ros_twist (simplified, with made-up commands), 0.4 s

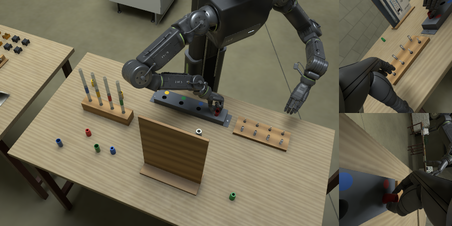R 260 -175 57, 51 -8 -85, 12 99 -3, 9, tips 13 24 104, 13 53 105, 6 38 53, -8 34 48, -18 34 44. L 417 121 112, 0 0 -100, -40 92 0, 81, tips 13 10 103, 18 -89 104, 3 -90 105, -11 -90 102, -24 -88 86. Base. Camera 914 -795 1287, -50 28 -82, 49 87 0

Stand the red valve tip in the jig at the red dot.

right_twist: {linear: {x: 0.000, y: 0.000, z: -0.010}, angular: {x: 0.00, y: 0.00, z: 0.00}}
right_gripper: {position: 0.000}
right_thumb: {thumb_x: 0.000, thumb_y: 0.000, thumb_z: 0.000}
right_index: {index_x: 0.000, index_y: 0.000, index_z: 0.000}
right_middle: {middle_x: 0.000, middle_y: 0.000, middle_z: 0.000}
right_ring: {ring_x: 0.000, ring_y: 0.002, ring_z: -0.003}
right_little: {little_x: 0.000, little_y: 0.000, little_z: 0.000}
left_twist: {linear: {x: 0.000, y: 0.000, z: 0.000}, angular: {x: 0.00, y: 0.00, z: 0.00}}
left_gripper: {position: 0.081}
left_thumb: {thumb_x: 0.000, thumb_y: 0.000, thumb_z: 0.000}
left_index: {index_x: 0.000, index_y: 0.000, index_z: 0.000}
left_middle: {middle_x: 0.000, middle_y: 0.000, middle_z: 0.000}
left_ring: {ring_x: 0.000, ring_y: 0.000, ring_z: 0.000}
left_little: {little_x: 0.000, little_y: 0.000, little_z: 0.000}
cmd_vel: {linear: {x: 0.000, y: 0.000}, angular: {z: 0.000}}
